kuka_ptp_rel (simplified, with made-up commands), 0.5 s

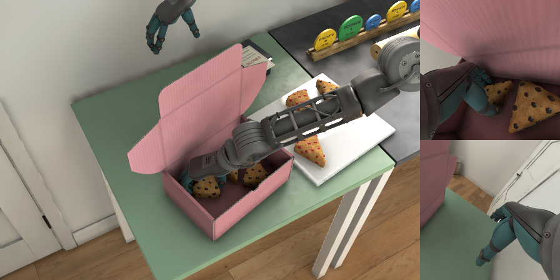R joints 18 15 -15 103 9 -81 18, 585 -209 248, 0 0 -100, 100 0 0, 96, tips 15 -12 123, 21 106 124, 4 106 125, -13 107 122. L joints 45 1 -47 27 50 -31 -22, 661 74 25, -1 0 -100, -84 54 1, 61, tips 15 -9 124, 21 -85 126, 4 -84 125, -13 -85 122. Torso joints 549. Base. Camera 958 635 1009, -30 -54 -79, -87 49 -1

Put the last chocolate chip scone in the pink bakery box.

L: PTP_REL {A1 -2.39, A2 9.63, A3 -2.16, A4 24.10, A5 -8.10, A6 -12.18, A7 16.04}
L: GRIP(60.5)
